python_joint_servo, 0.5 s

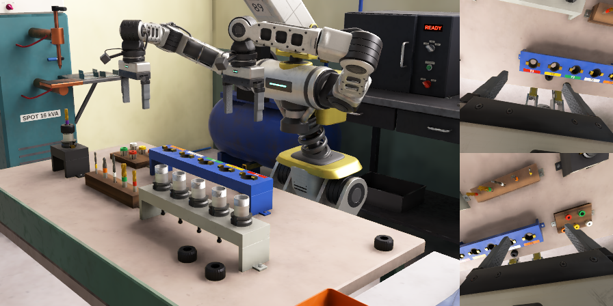R joints 122 38 -107 82 -66 97 -138, 487 -217 238, 0 0 -100, 0 -100 0, 110. L joints 128 43 -102 104 -60 97 -120, 392 173 259, 0 0 -100, 0 -100 0, 110. Torso joints 346. Base. Camera 1281 1267 561, -59 -76 -28, -79 61 0
right.servo_j([2.128, 0.670, -1.871, 1.435, -1.153, 1.690, -2.417])
right.gripper.move(0.110)
left.servo_j([2.240, 0.748, -1.784, 1.812, -1.043, 1.701, -2.094])
left.gripper.move(0.110)
torso.move(0.346)
base.move(0.000, 0.000, 0.000)

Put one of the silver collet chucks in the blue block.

right.servo_j([2.131, 0.673, -1.870, 1.441, -1.153, 1.690, -2.414])
left.servo_j([2.242, 0.750, -1.783, 1.816, -1.041, 1.702, -2.091])
base.move(0.045, 0.000, 0.018)
